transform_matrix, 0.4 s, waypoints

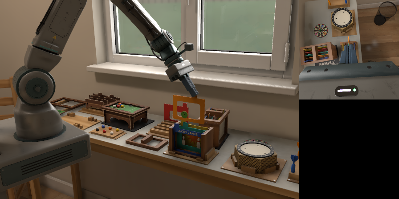R 544 -238 249, 16 -57 -81, -96 -27 0, 1. Base. Camera -315 -993 578, 62 73 -29, 75 -66 -3
matrix: 0.215 -0.964 0.159 0.544 -0.776 -0.267 -0.571 -0.238 0.593 -0.001 -0.805 0.249; gripper: 0.001
base: 0.000 0.000 0.000

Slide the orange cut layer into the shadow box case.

matrix: 0.213 -0.964 0.162 0.540 -0.771 -0.268 -0.578 -0.247 0.600 -0.002 -0.800 0.178; gripper: 0.000
